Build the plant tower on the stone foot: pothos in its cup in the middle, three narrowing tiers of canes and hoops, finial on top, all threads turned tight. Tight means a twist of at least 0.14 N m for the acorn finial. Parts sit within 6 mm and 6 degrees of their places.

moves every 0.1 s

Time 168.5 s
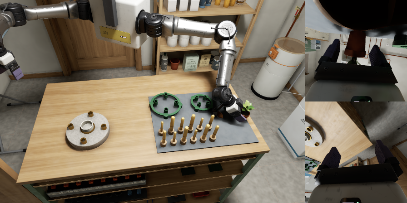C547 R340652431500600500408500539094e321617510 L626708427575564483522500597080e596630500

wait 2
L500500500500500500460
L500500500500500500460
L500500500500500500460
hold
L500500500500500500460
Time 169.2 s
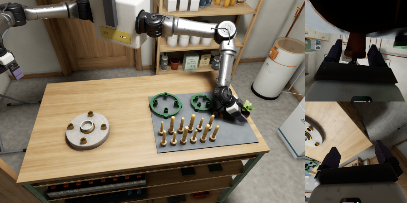C547 R340652431500600500408500539094e321617510 L626708427575564483522500597065e596630500

L500500500500500500460
L500500500500500500460
L500500500500500500490
L500500500500500500490
L500500500500500500490
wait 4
L497488500
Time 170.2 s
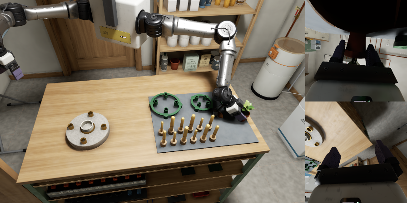C547 R340652431500600500408500539094e321617510 L626708427575564483522500597055e596630500

L492476499500501500500e503498515
L477471497500503500500e502498514
L462473494500506500500e501497508
L450475492500507500500e500499502
L448476492500507500500e500500500
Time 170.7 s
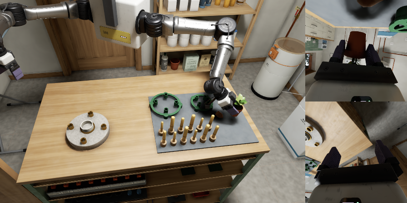C547 R340652431500600500408500539094e321617510 L609694425573564477530500595055e597628505

L447477492500508500500e499501495
L447477492500508500500e499501492
L446480491500508500500e497503485
L444482491500508500500
L443487491500508500500
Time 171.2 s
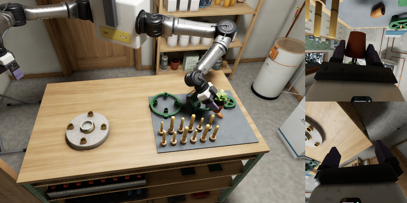C547 R340652431500600500408500539094e321617510 L582684421569564467543500590055e596629500

L442491491500507500500
L441495491500507500500
L441497491500508500500
L441499492500508500500
L442499492500507500500
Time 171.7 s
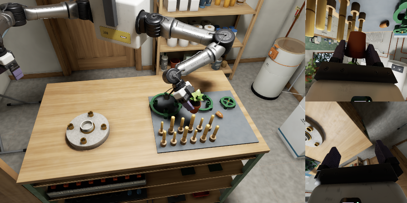C547 R340652431500600500408500539094e321617510 L552682417564564458555500584055e590632481

L442500492500507500500
L442501492500508500500e473507454
L442501492500508500500e468506454
L442501491500508500500e465506455
L442503492500508500500e461508457
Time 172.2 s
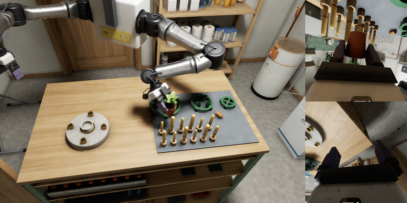C547 R340652431500600500408500539094e321617510 L522682413558564449566500575055e575636458

L442504492500508500500e457508459
L442503492500507500500e456507462
L442503492500507501500e453504465
L441503493500508501500e449498467
L441504492500508500500e448495470
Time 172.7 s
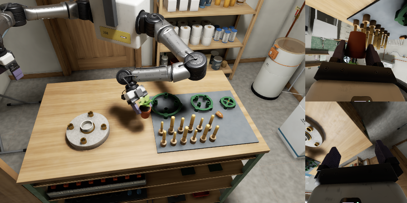C547 R340652431500600500408500539094e321617510 L492684409550564442575500566055e551639438

L442503492500508500500e444486473
L442503492500508500500e443476476
Re500500500 L442503493500508500500e440472480
L442503493501508500500e437471486
L442503493500508501500e440477490
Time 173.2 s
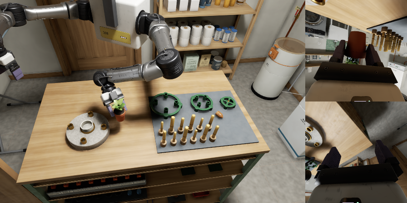C547 R340652431500600500408500539094e321617510 L462687405542564436584500555055e521628427

L442502492500507501500e444488495
L442502493500507500500e450500497
L442505493500508500500e453506500
L442502494500508501500
L447505493500508500500
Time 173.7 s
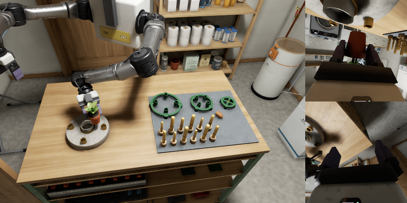C547 R340652431500600500408500539094e321617510 L432688401534565431590500544055e494626426

L460505495500506500500
L476509497
L490507499
L498503499500501500500
hold
